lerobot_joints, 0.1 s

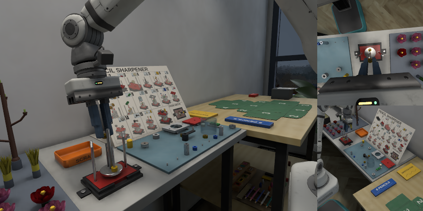R joints -21 27 96 7 69 28, 522 204 114, -22 4 -97, 17 98 0, 12. Torso joints 390. Camera 184 458 245, 57 -80 -19, -82 -58 -5
{"j1.pos": -20.9, "j2.pos": 26.9, "j3.pos": 95.7, "j4.pos": 7.0, "j5.pos": 68.7, "j6.pos": 27.8, "grip.pos": 11, "t1.pos": 389.9}

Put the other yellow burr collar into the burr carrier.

{"j1.pos": -20.9, "j2.pos": 27.3, "j3.pos": 96.3, "j4.pos": 7.0, "j5.pos": 67.6, "j6.pos": 27.6, "grip.pos": 0, "t1.pos": 389.9}
